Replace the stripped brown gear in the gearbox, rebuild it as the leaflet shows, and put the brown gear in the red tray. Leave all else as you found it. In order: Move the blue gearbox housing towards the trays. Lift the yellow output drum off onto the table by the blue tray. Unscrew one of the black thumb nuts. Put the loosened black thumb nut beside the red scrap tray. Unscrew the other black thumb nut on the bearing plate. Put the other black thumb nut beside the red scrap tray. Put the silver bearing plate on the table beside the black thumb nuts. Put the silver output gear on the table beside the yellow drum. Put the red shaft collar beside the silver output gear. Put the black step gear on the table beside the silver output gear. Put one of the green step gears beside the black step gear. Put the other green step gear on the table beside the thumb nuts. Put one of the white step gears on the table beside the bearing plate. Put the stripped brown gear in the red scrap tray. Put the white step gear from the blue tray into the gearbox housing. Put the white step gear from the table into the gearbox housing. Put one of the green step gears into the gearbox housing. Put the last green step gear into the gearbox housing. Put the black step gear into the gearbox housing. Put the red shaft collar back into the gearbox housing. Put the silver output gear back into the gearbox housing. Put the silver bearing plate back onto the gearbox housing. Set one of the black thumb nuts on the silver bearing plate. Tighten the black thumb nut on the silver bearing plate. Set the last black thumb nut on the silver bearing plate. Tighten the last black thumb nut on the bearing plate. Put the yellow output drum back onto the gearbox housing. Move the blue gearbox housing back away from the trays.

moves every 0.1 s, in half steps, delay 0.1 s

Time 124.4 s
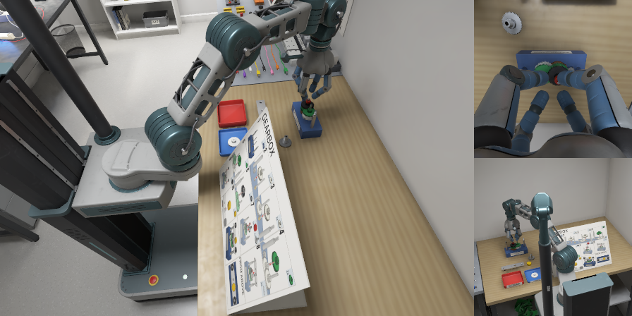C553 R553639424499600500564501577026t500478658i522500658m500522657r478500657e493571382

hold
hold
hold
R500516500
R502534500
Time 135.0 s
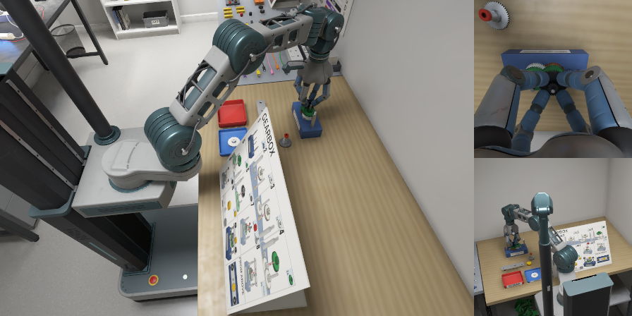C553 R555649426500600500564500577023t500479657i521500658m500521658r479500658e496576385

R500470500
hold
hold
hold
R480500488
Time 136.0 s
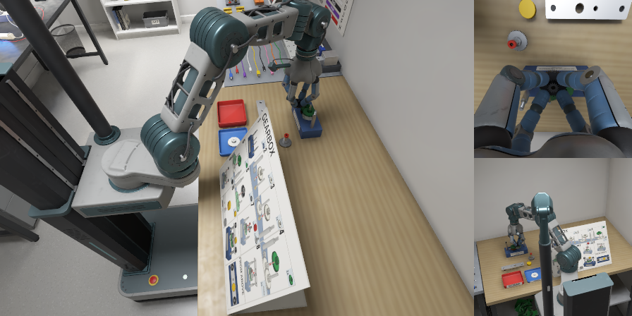C553 R541644418501600500564500577023t500479657i521500658m500521658r479500658e486566376

R459580475
R470590481
R478586486
R489574491
R496550496e510520503
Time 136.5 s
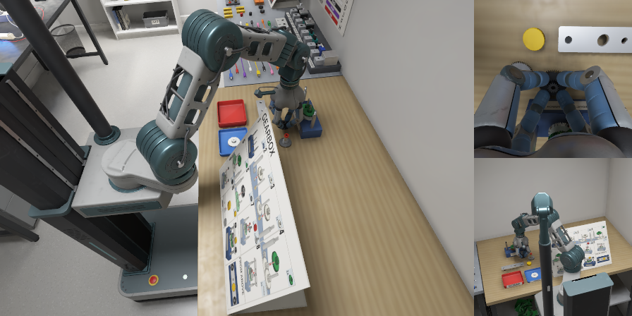C553 R532665412500600500564500577023t500479657i521500658m500521658r479500658e483565372

R498528498r512500494
R500510498t500506497i491500495m500491495r509500495
Rt500500499i498500498m500499498r501500498
Rt500496500i503500499m500504500r496500500
Ri504500499m500504500r495500500
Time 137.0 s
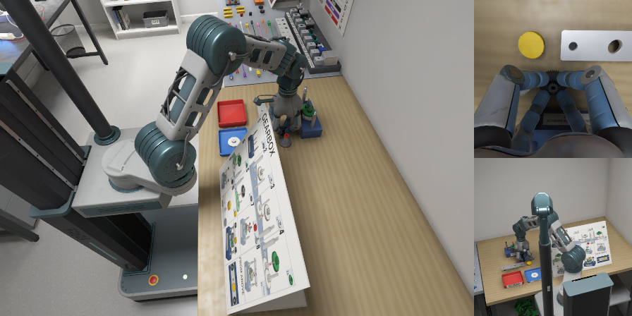C553 R532670412500600500564500577024t500479657i521500658m500521657r479500657e484568373

Rm500504501
Ri503500500r498500500
hold
Ri500500501
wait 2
R500494500
R500484500
R502466502
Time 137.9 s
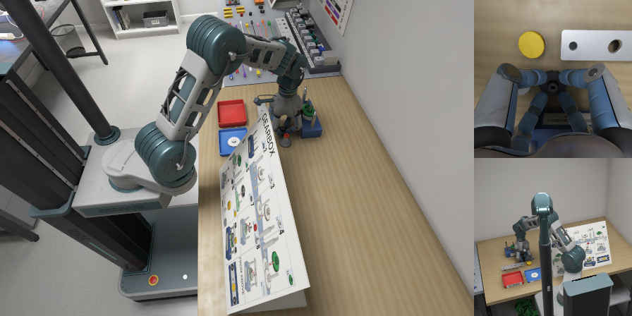C553 R532670412500600500564500577031t500475657i525500658m500525658r475500657e484568372

R506446503
R515420504
R523404505
R531400508
R540410511
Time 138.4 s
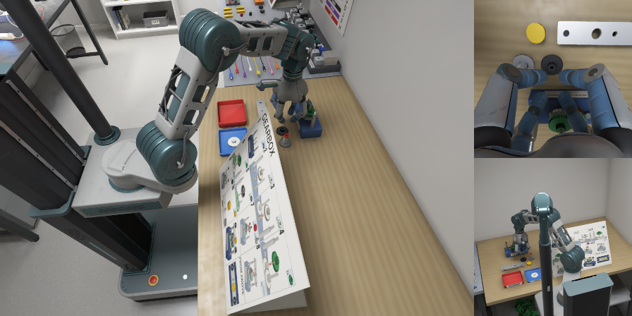C553 R535653413500600500564500577031t500475657i525500658m500525658r475500657e482563370

R560440517
R579470521
R579492521
R563500519
R535502510
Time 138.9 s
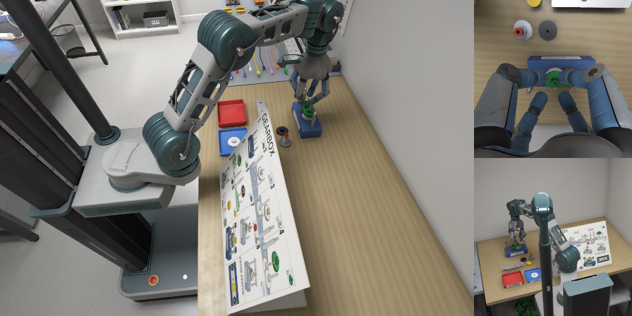C553 R549639417500600500564500577031t500475657i525500658m500525658r475500657e491569378

hold
hold
hold
R502522500
R502544502
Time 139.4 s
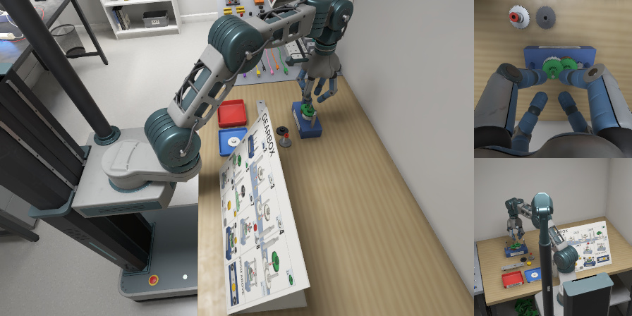C553 R555639418500600500564500577031t500475657i525500658m500525658r475500657e494572380

R502558502
R500558502
R500546500
R500528498
R500514498
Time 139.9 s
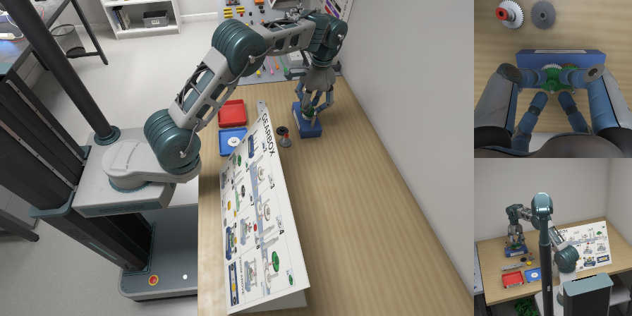C553 R556652419500600500564500577031t500475657i525500658m500525658r475500657e496575381

hold
hold
Rt500505500i494500500m500495500r504500500
hold
Rt500505500i494500499m500498500r505500500
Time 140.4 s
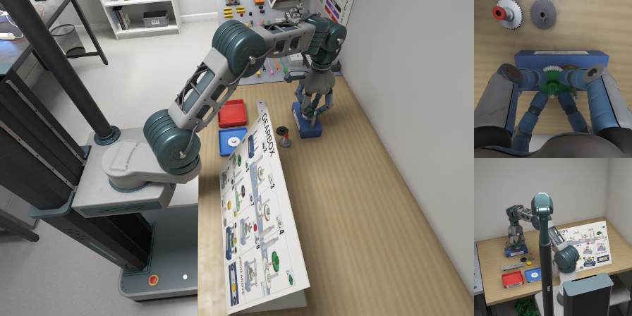C553 R556654418500600500564500577028t500477658i523500658m500523658r476500657e496575381

Rt500500499i494500499m500501499r505500500
Rt500500499i499500499m500502500r505500500
Rt500502499i498500499m500499500r500500499
Rt500505499i493500497m500494498r505500497
Rt500508497i488500495m500489496r509500495
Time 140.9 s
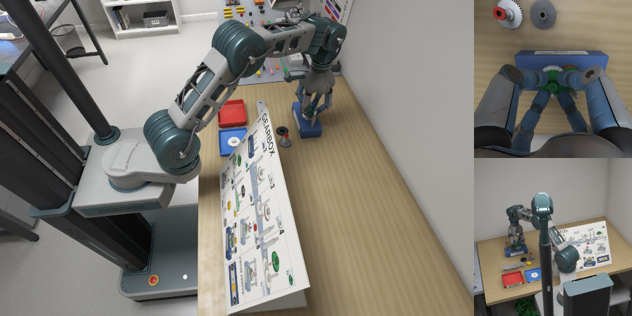C553 R556654418500600500564500577026t500478657i522500658m500522657r480500657e496575381

Rt500510496i485500493m500488494r512500494
Rm500489495
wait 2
R502492500
R502482500
R500466500t500509496i487500494m500491496r510500495
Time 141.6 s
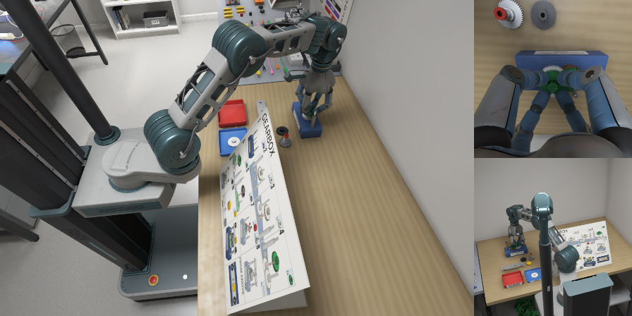C553 R556653418500600500564500577023t500478658i521500658m500520657r480500657e496575381

R500458500i486500494m500490495r512500495e495496495
R502458500i487500494m500491496r510500495
R502464500t500508497i488500495m500492497r509500496
R502478502i487500494m500491496r510500495
R500492500i488500495m500492496r509500496
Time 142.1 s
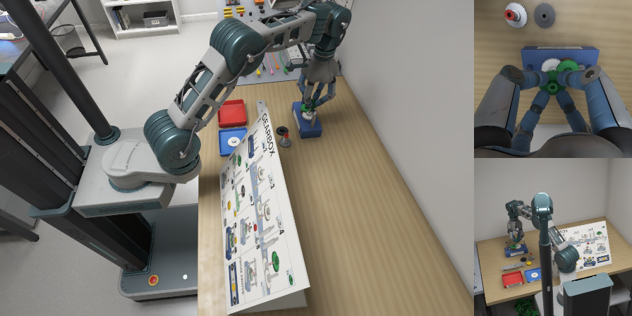C553 R556644418500600500564500577023t500478658i521500658m500520657r479500657e495573380

Rt500507497i489500495m500493497
hold
R496500500
R479500507
R457498513
R432498522
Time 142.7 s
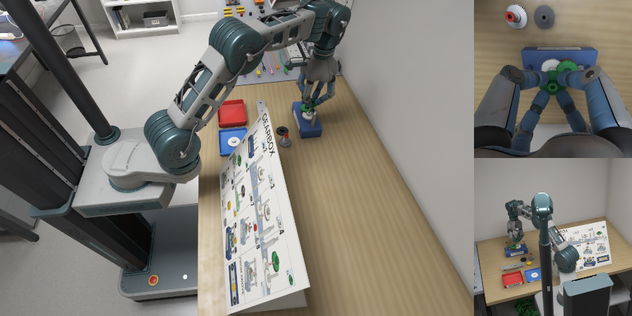C553 R554643419500600500564500577023t500478658i521500658m500520657r479500657e494572380

R418506526
R424528523
R438554519t500508497i488500495m500491496r510500496
R455580515t500509496i486500494m500490495r511500495
R467592512t500510496i485500493m500489495r512500494
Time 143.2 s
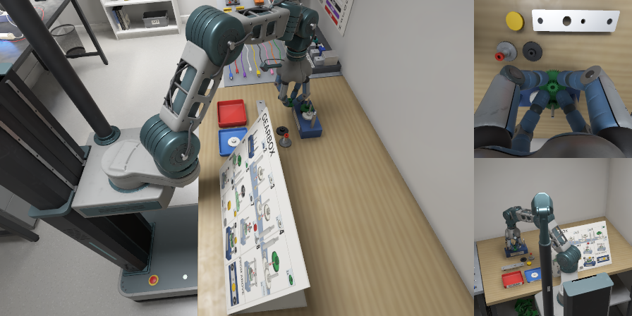C553 R536649425501600500564500577023t500478658i521500658m500520657r479500657e484566379

R479588507
R486572502
R494548501
R498528500
R500512500t500507497i490500495m500493497r508500496
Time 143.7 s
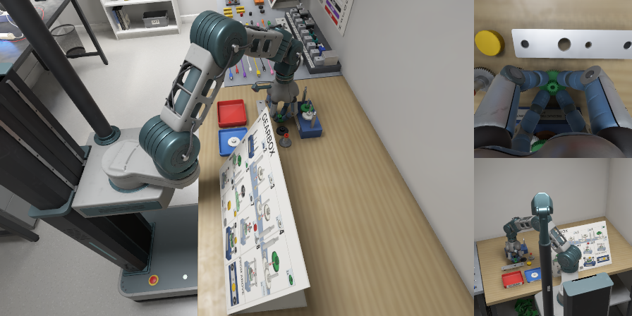C553 R531669427500600500564500577023t500478658i521500658m500520657r480500657e485570382

Rt500501498i498500498m500500499r501500499
Rt500497499i503500499m500504500r496500500
Ri504500500m500505501r495500501
Rt500497501m500505501r495500501
Rr498500500
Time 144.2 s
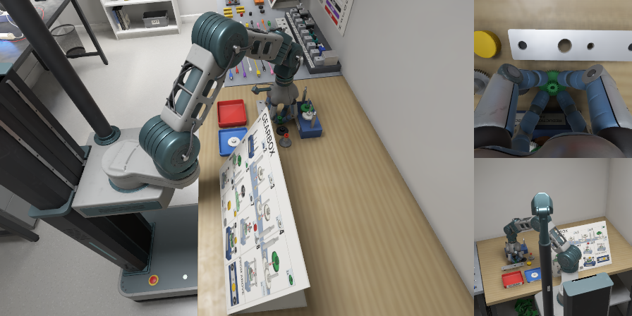C553 R531671427500600500564500577028t500476657i523500657m500523657r477500657e486570383

Ri501500500m500501500
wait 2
R500494500
R500484500
R504466500
R508446499
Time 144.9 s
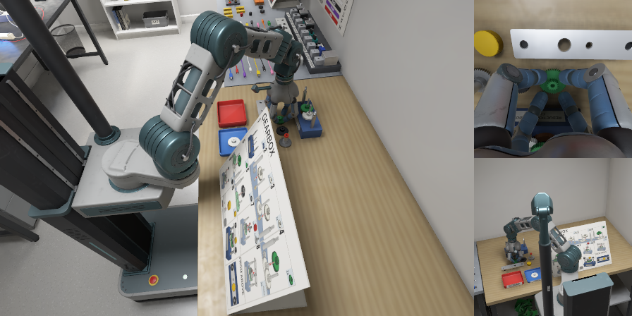C553 R531668427500600500564500577032t500475658i525500658m500525657r475500657e485570382

R514420498
R522402499e494486485
R530398500
R538410498
R560440499
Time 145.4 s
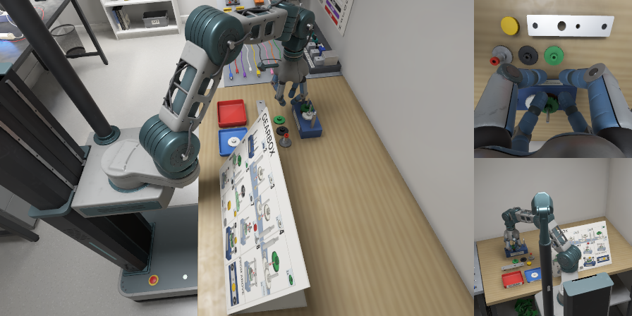C553 R535648426500600500564500577032t500475658i525500658m500525657r475500657e483566379

R580470499
R582492496
R566502498
R536502500
hold
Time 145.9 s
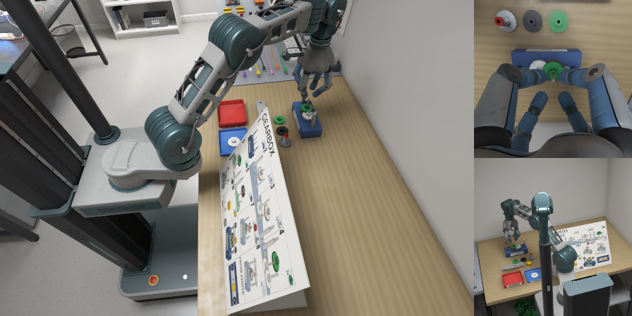C553 R554639426499600500564500577032t500475658i525500658m500525657r475500657e494573385

R502500500
hold
R500504500
R498516500
R500532500
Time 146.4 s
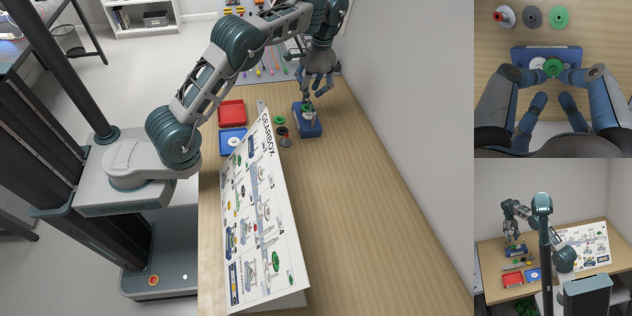C553 R555640426500600500564500577032t500475658i525500658m500525657r475500657e495574385

R502546500
R500552500
R500550500
R500544500
R500534500
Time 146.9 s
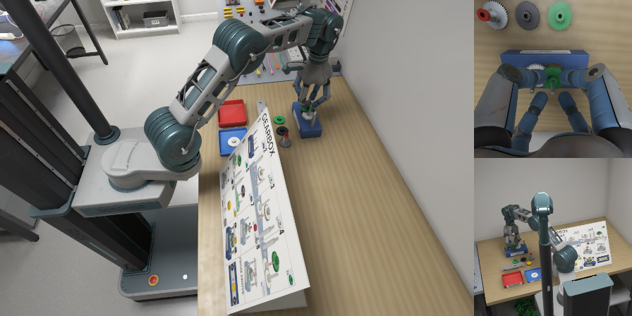C553 R555651426500600500564500577032t500475658i525500658m500525657r475500657e496576385

R500520500
R500508500
hold
hold
Rt500506500i495500500m500495500r504500500
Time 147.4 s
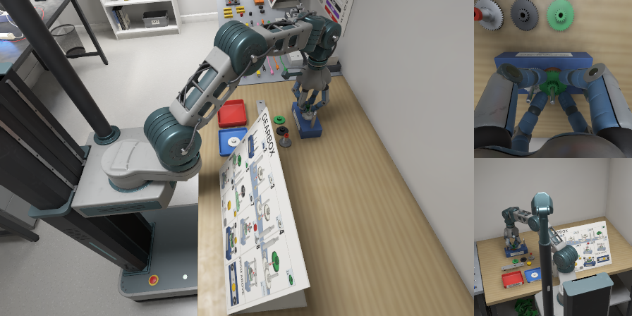C553 R555656426500600500564500577032t500475658i525500658m500525657r475500657e496577386

hold
Rt500506499i495500500r504500500
Rt500506499i494500500m500495500r504500500
Rt500501499i499500500m500499500r504500500
Rt500503499i497500499m500498499r501500500
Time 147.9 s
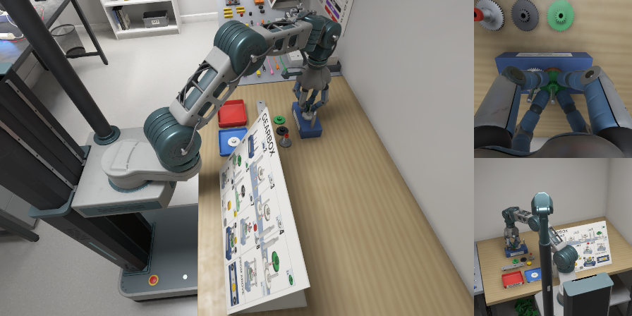C553 R555656426500600500564500577023t500479658i521500658m500521658r479500658e496577386

R500504500t500506497i493500496m500493497r506500497
Rt500509496i488500494m500489494r510500494
Rt500510496i486500494m500487494r512500494
hold
Ri486500493
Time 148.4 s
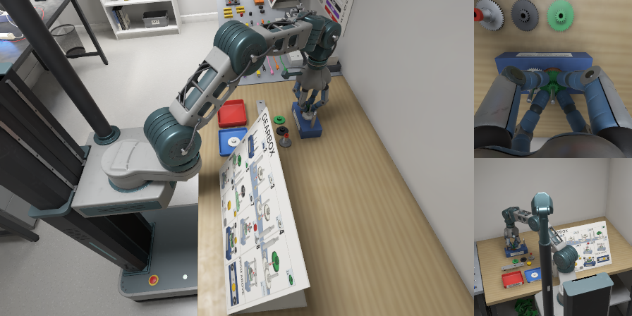C553 R555656426500600500564500577023t500479658i521500658m500521658r479500657e496577385

hold
hold
R500492500
R500478500
R500460500
R500450500
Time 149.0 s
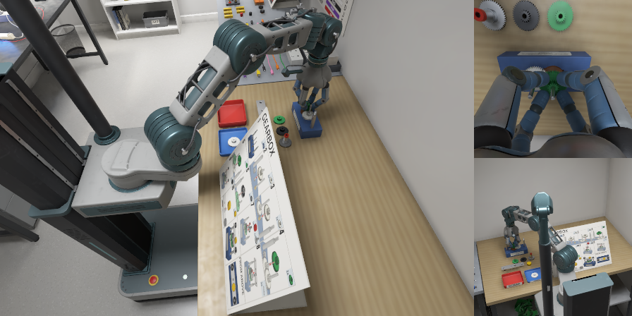C553 R555653426500600500564500577023t500480658i521500658m500521658r479500657e496576385

R502452500
R500458500
R500474500
hold
hold
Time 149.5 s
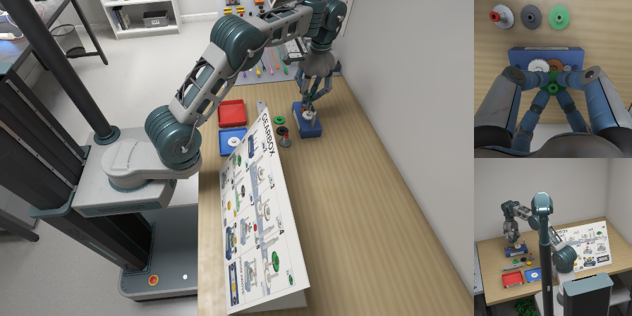C553 R554643426500600500564500577023t500480658i521500658m500521658r479500657e495574385

hold
R479498510e490498497
R456498523
R433500534
R420506542
R424528541
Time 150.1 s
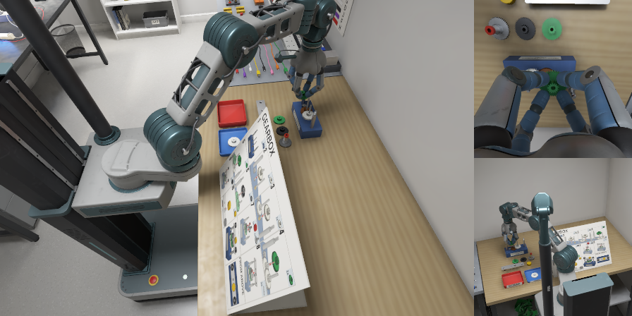C553 R547643430500600500564500577023t500480658i521500658m500521658r479500657e490571385

R436552536
R453578532
R463590526
R476588519
R485576510
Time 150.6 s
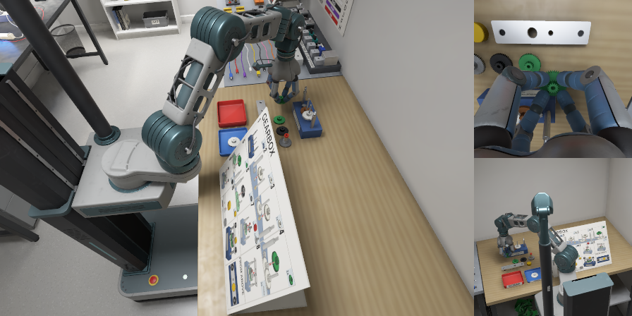C553 R532656439500600499564500577023t500480658i521500658m500521658r479500657e485571389

R493552505
R498528502
R500512500t500506496i491500495m500491495r508500496
Rt500500498i498500498m500498498r501500498
Rt500496500i504500500m500503500r497500500
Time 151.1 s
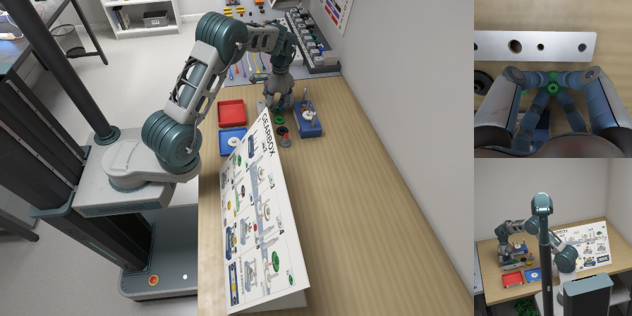C553 R529670441500600500564500577023t500480658i521500658m500521658r479500657e486574392

Rt500495500m500504500r496500500
Ri505500500r496500501
Rt500498500i503500500
Ri501500500
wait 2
R500492498
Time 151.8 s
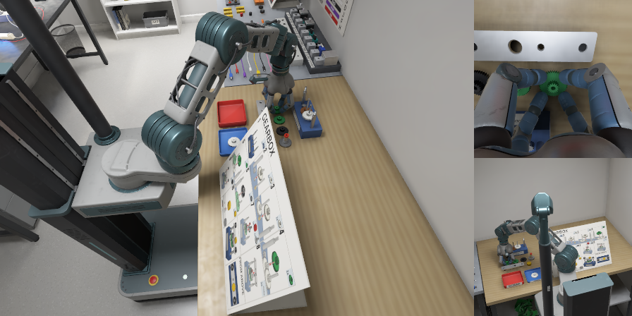C553 R529671441500600500564500577032t500475657i525500657m500525657r475500657e486574392

R500484498
R504468498
R507452495
R515428488
R522410481
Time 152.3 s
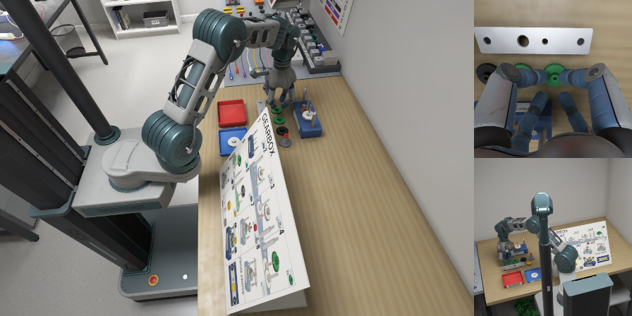C553 R530662440500600500564500577032t500475657i525500658m500525657r475500657e485572391

R527404477
R531410474
R544432463e514500480
R558458449
R571482437
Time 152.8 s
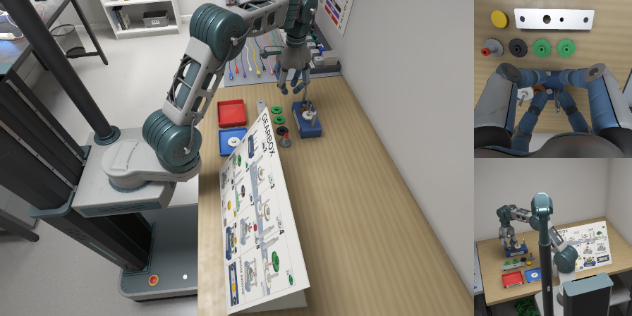C553 R538642434500600500564500577032t500475657i525500658m500525657r475500657e485567385

R575496437
R564502446
R548502460
R524502479
R507502493
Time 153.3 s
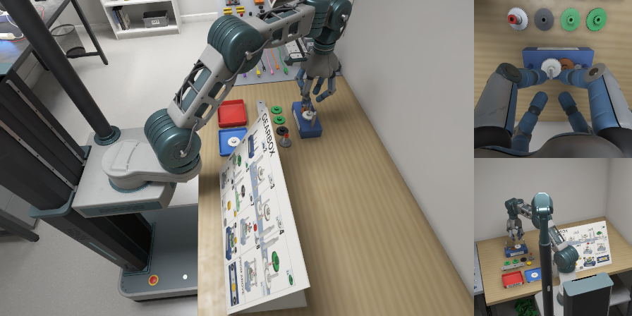C553 R554639419500600500564500577032t500475657i525500658m500525657r475500657e494572380

hold
hold
R500518500
R500538500
R500552500
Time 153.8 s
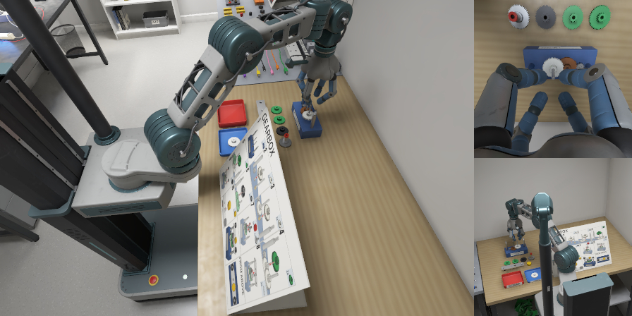C553 R555642418500600500564500577032t500475657i525500658m500525657r475500657e494572380

R500554500
R500556500
R500552500
R498538500
R500522500
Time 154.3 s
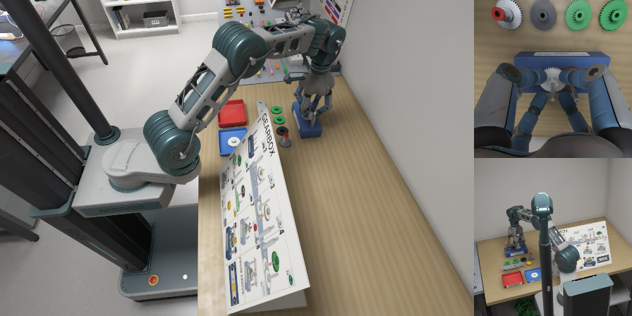C553 R555656418500600500564500577032t500475657i525500658m500525657r475500657e496575381

hold
R500502498
Rt500505500i495500500m500495500r505500500
R500500500
Rt500505500i495500500r505500500
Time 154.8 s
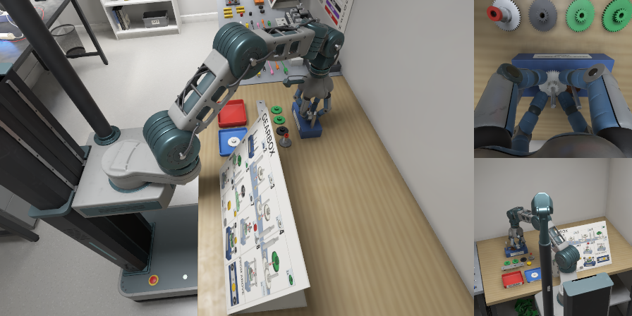C553 R555658418500600500564500577028t500477658i524500658m500524657r476500658e496576381

Rt500505500i494500500m500495500r505500500
Rt500501500i495500500m500495500r501500500
Rt500502499i497500499m500498499r503500499
Rt500505497i493500496m500494496r507500496
Rt500508496i488500493m500489494r512500494
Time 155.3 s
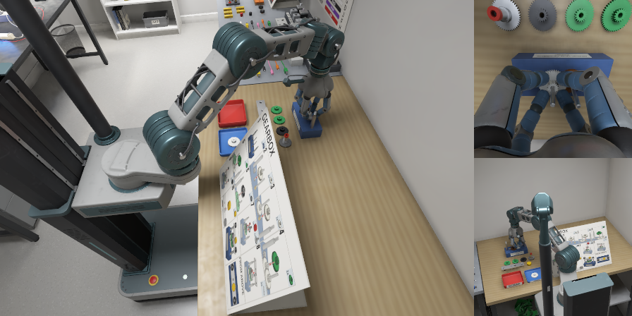C553 R555658418500600500564500577023t500479658i521500659m500521658r479500658e496576381

Rt500509496i486500493m500487494r514500494
hold
hold
R500488500
R500472500
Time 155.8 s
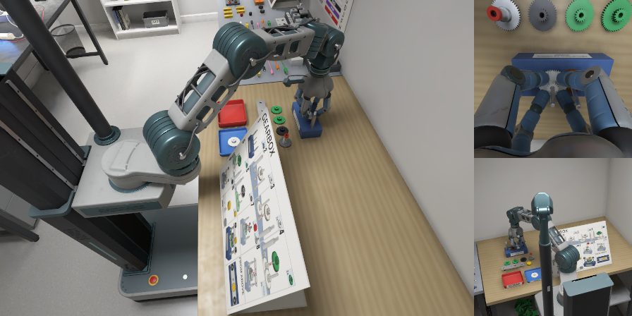C553 R555658418500600500564500577023t500479658i521500658m500521658r479500658e496576381

R500454500
R500446500
R500446500
R500452500
R500470500
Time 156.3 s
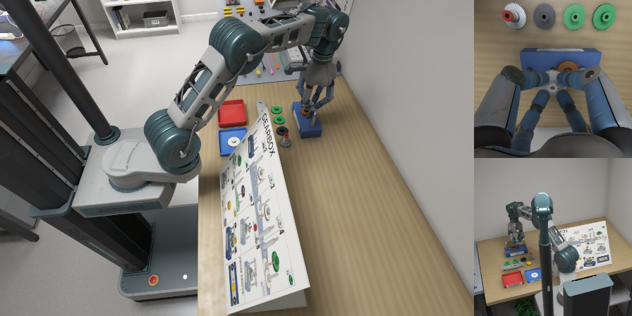C553 R555645418500600500564500577023t500479658i521500658m500521658r479500658e494573380

hold
R500500500
hold
R498500502
R484500514
R464498532e480492504
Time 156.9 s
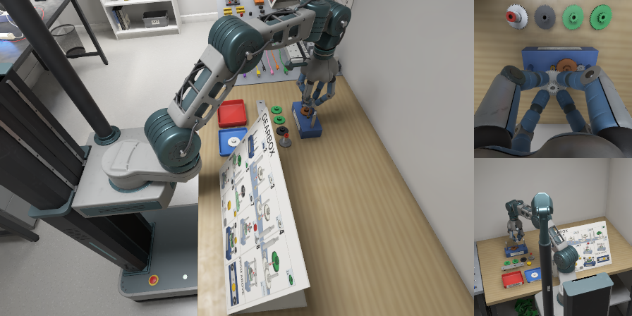C553 R555643419500600500564500577023t500479658i521500658m500521658r479500658e494572380

R442498551
R427500565
R424510573
R430524577
R446546575
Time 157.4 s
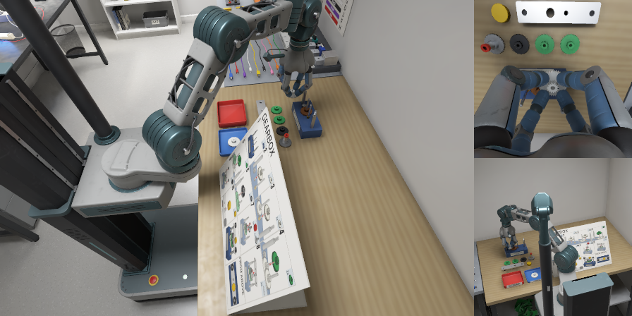C553 R540643432500600500564500577023t500479658i521500658m500521658r479500658e487569385

R460566573
R470574572
R473574566
R480570549
R487562530
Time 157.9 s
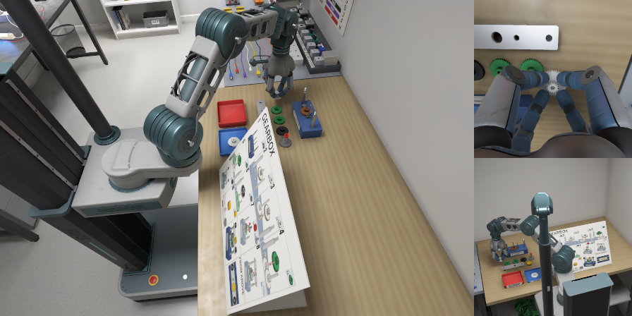C553 R529662453500600499564501577023t500479658i521500658m500521658r479500658e485575399

R495544513
R498528502t500509496i487500494
R500512498t500506497i491500495m500491495r509500495
Rt500500499i498500498m500499498r502500498
R502500500t500496499i504500499m500504499r497500499
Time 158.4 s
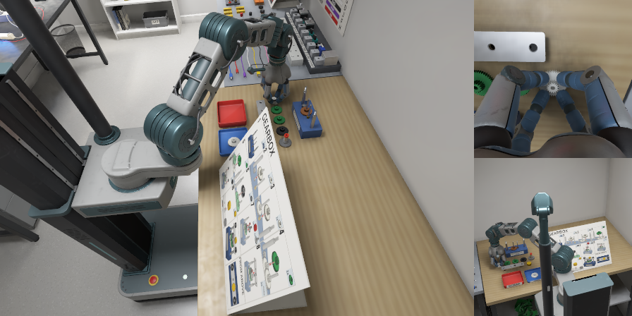C553 R528670455500600500564500577023t500479658i521500658m500521658r479500658e486579403

Rt500496500i505500500m500505500r496500500
Rr495500500
Ri502500501m500502501r497500501
Rr499500500
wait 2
R500494500
R500484500
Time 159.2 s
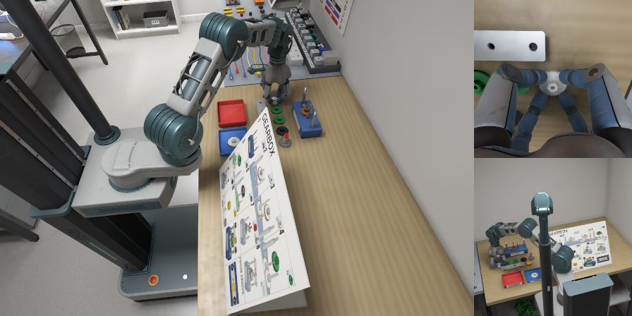C553 R528670455500600500564500577032t500475657i525500658m500525658r475500658e486579403

R504466496
R507446491e496488482
R516422482
R525406473
R530402466
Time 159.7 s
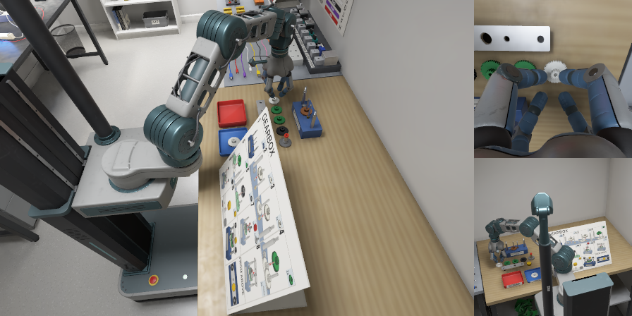C553 R530659454500600500564500577032t500475657i525500658m500525658r475500657e485576399

R534410462
R546436448
R561466435
R571488421
R573498419
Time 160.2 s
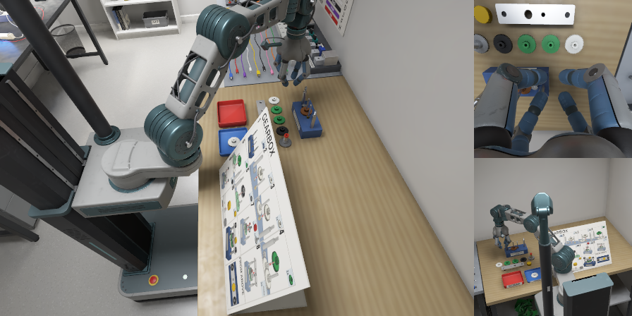C553 R541640441500600500564500577032t500475657i525500658m500525658r475500657e488571392

R560502431
R547502450
R525500475
hold
R500500500
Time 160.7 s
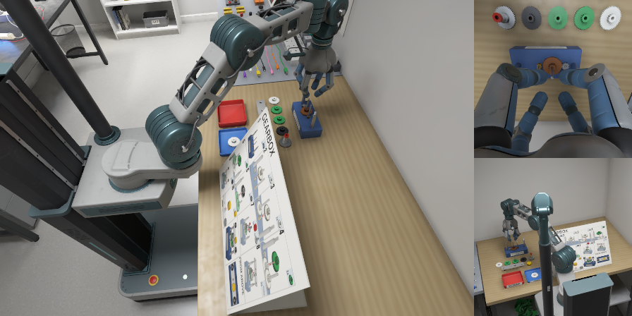C553 R555639426500600500564500577032t500475657i525500658m500525658r475500657e495574386

hold
R500504500
R500520500
R498540500
R500554500
